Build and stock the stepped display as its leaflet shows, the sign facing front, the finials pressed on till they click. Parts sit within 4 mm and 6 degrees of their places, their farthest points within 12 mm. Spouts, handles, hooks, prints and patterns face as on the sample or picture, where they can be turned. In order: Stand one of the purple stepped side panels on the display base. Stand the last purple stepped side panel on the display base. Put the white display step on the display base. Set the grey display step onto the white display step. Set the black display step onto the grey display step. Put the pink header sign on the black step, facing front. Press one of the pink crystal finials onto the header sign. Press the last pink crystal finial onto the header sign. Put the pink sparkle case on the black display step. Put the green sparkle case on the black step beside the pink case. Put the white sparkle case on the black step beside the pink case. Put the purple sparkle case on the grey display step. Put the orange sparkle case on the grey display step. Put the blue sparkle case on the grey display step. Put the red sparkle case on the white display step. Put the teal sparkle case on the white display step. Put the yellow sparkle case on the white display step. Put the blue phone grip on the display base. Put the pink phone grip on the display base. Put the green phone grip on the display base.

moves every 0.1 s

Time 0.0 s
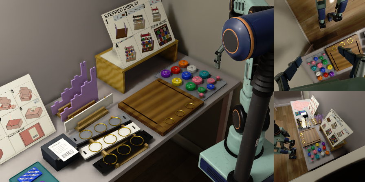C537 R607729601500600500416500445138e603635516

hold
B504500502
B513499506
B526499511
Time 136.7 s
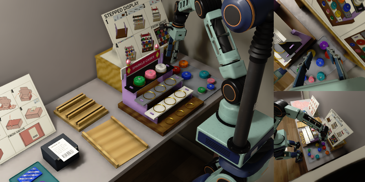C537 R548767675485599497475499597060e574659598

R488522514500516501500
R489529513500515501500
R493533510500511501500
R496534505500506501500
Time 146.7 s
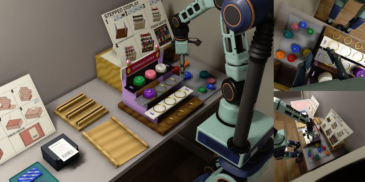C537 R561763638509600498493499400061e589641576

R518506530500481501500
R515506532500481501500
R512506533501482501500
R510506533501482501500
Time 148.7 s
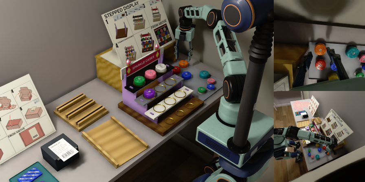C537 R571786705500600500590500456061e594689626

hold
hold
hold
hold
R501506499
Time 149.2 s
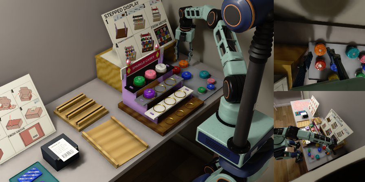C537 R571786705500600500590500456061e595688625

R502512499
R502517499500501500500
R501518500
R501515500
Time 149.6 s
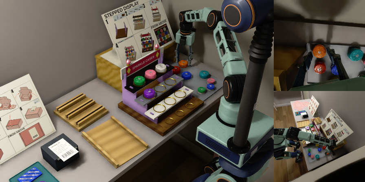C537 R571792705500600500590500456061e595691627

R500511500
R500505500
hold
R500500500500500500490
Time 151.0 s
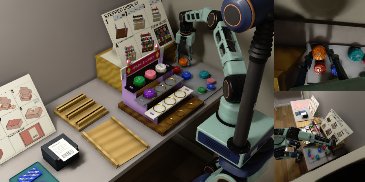C537 R571791705500600500589500455054e595690626

R496475493499507500500
R494478490500510500500
R493484486500513500500
R491490483499516500500
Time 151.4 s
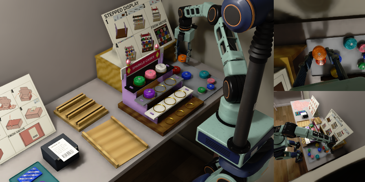C537 R568783700500600500580500440054e594682622

R490493482499517500500
R490496482500517500500
R490497483500517500500
R491498484500515500500
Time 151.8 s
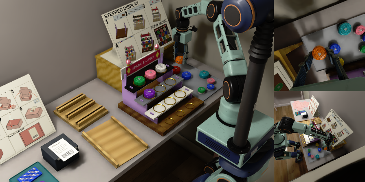C537 R564781692500600500563500422054e592675618

R493498486499512500500
R495498490499509500500
R496499494500506500500
R498500497500503500500
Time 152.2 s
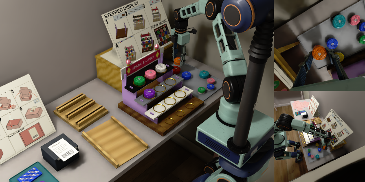C537 R561780689500600500553500415054e590671615

hold
hold
hold
hold
B496500500
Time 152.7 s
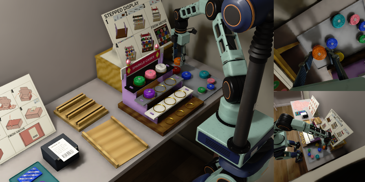C537 R562780688500600500552500415054e590671615

B485500500
B473501500
B469501500
B477501500
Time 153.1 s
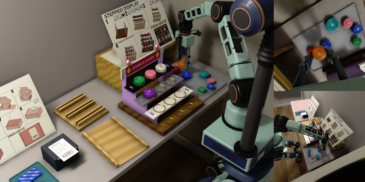C537 R568780681500600500552500415054e596671608

hold
hold
hold
hold
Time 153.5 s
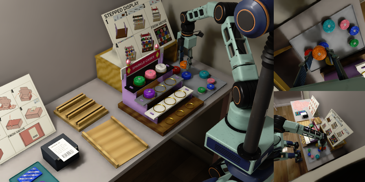C537 R569781680500600500552500415054e597671607

hold
hold
R500490500
R500479499
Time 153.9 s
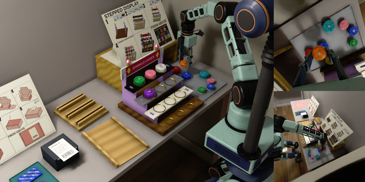C537 R569778680500600500552500415054e598670606

R500467497500502500500
R499460493500504500500
R498461485500508500500
R498469478499513500500
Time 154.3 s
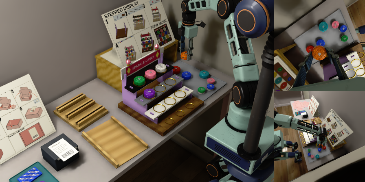C537 R569762675500600500544501410054e598662599

R498480473499516500500
R497489470499518500500
R497496468500518500500
R497500468500518499500
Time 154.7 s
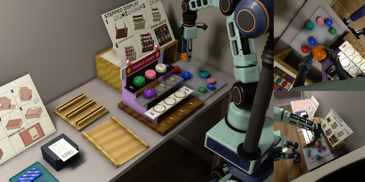C537 R567758662500600501519501402054e598652589

R496502469499518499500
R495503470499518500500
R493504471499519500500
R492503472500518500500
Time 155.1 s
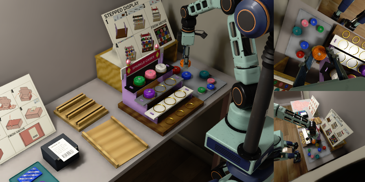C537 R564759649500600500491500400054e596647580

R490504473500518500500
R488504473499518500500
R486503475499518500500
R484503476500518500500
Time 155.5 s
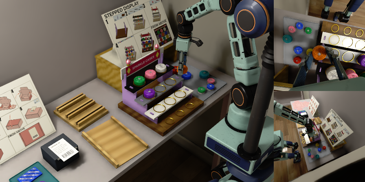C537 R559761638500600500464500407054e594644573

R483503476500519500500
R481504478499518500500
R479504479499518500500
R478504480500518500500
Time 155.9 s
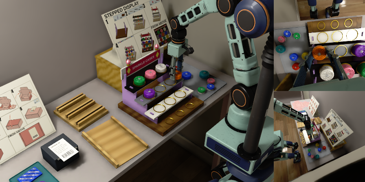C537 R550763628500600499440500420054e590642569

R476503481500518500500
R474503481500518500500
R474504482500518500500
R475503482500518501500
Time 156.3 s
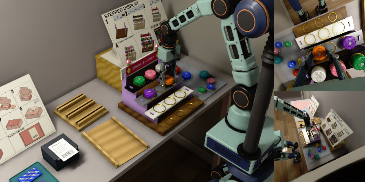C537 R540764621501600500422500437054e585643566

R477503484500517501500
R480503486499514500500
R485502489499510500500
R491501493500507500500
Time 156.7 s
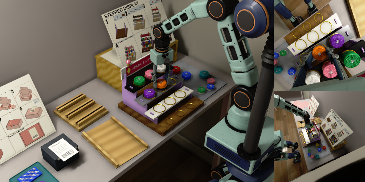C537 R530765615500600499410500456054e581644564

R496500497
hold
hold
hold
R500504501
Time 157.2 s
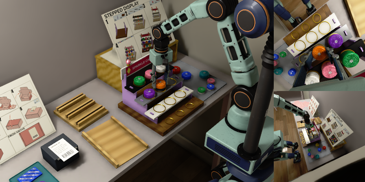C537 R530765614500600499409500458054e580644564

R500508501
R501509501500499500500
R501507500
R500504500
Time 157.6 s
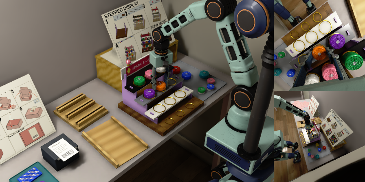C537 R530769615500600499410500457054e579645565

R500501500501500500510
hold
hold
hold
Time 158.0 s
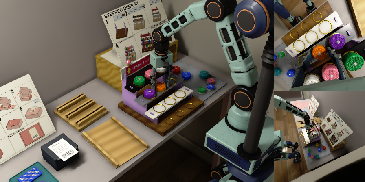C537 R530769615500600500410500457064e579645565

hold
hold
R500492500
R500483500500500500504
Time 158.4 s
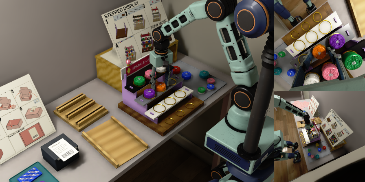C537 R530767615500600500410500457064e580644565

R502476501
R505473503499501500500
R514476509499502500500
R524482515500503500500
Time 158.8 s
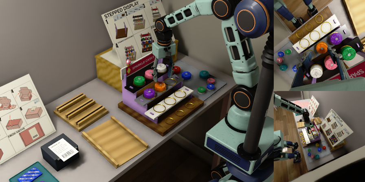C537 R534756617500600500409500458068e584641561

R534490521500504500500
R541498525500505500500
R543502529500505500500
R543502531500505500500
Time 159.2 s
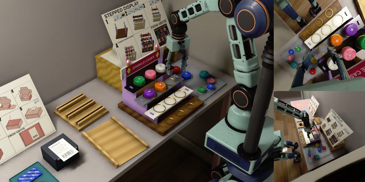C537 R550755627499600500407499464068e591640562

R538502536500505500500
R533502541500506499500
R527502546500506499500
R520502548501506500500
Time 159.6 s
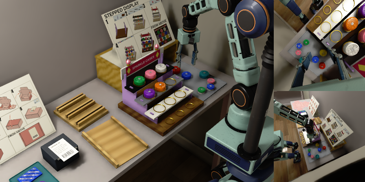C537 R566756646499600499404499473068e592643571

R515504551501506500500
R509507551501505499500
R506516548501504499500
R506526542501504500500
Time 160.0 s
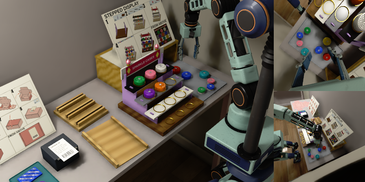C537 R571761667500600499402500480068e589653587

R505538532501503500500
R503546520501502500500
R500545509
R500540503
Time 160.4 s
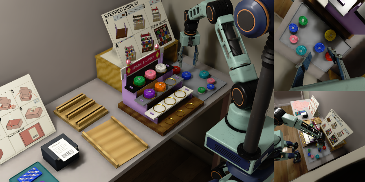C537 R572779675500600499401500483068e587665599

R500530499
R500520499
R499509500
hold
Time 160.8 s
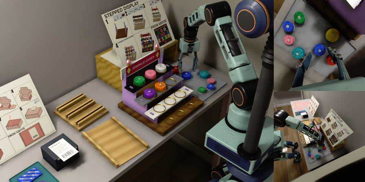C537 R572787675500600500401500483068e586669602

hold
hold
hold
R500510499
R500519499
